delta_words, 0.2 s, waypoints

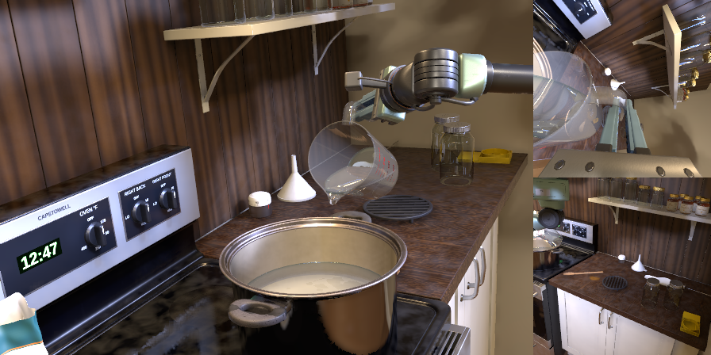R 145 201 1015, -31 34 89, 27 -86 43, 10. Camera 564, -3 29 96, 100 9 0

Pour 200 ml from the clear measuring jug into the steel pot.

R left 4 near 7 tipaway 4 tipright 2 close 9
